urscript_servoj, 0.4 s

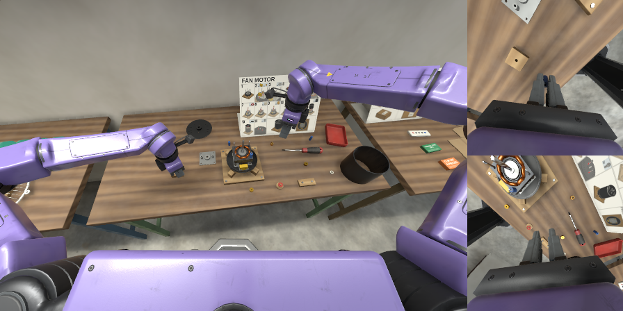R joints 126 37 48 98 94 83 -46, 521 -188 249, 0 0 -100, 92 -38 0, 17. L joints 101 60 64 124 60 87 -19, 408 213 142, 0 0 -100, -84 -55 0, 11. Torso joints 832. Base. Head 0 57. Camera 120 0 714, 54 0 -84, 0 -100 0
servoj([2.2033, 0.6377, 0.8447, 1.7100, 1.6332, 1.4532, -0.7969]) # right
rq_move(208) # right
servoj([1.7677, 1.0529, 1.1171, 2.1620, 1.0448, 1.5252, -0.3366]) # left
rq_move(226) # left
set_torso([0.832])
set_base([0.000, 0.000, 0.0000])
set_head([0.0017, 1.0014])

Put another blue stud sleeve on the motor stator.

servoj([2.3264, 0.7708, 0.7442, 1.5746, 1.6138, 1.6223, -1.1409]) # right
servoj([1.8064, 0.7656, 1.2970, 2.1629, 1.1532, 1.6572, -0.1236]) # left
rq_move(255) # left
set_base([0.000, 0.000, 0.0001])
set_head([0.0020, 0.9991])
